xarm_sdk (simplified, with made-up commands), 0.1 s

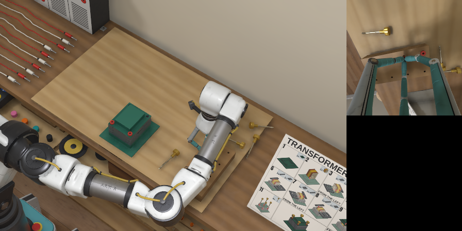R 540 -503 883, 0 0 -100, 76 -65 0, 3, tips 0 -6 198, 8 5 198, -8 4 198. Base. Camera -334 -905 2343, 51 31 -80, 59 -80 6
arm.set_servo_cartesian([539.5, -502.9, 883.2, 179.8, -0.1, 49.3])
arm.set_gripper_position(15)
arm.move_thumb(0.0, -6.5, 198.0)
arm.move_index(7.5, 4.5, 198.3)
arm.move_middle(-7.5, 4.1, 198.4)
base.move(0.0, 0.0, 0.0)

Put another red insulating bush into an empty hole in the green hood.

arm.set_servo_cartesian([539.3, -497.2, 929.5, 179.9, -0.1, 49.8])
arm.set_gripper_position(0)
arm.move_thumb(0.0, -1.5, 196.2)
arm.move_index(0.5, 0.5, 195.3)
arm.move_middle(0.5, 0.1, 195.4)
base.move(-0.1, 0.0, 0.0)
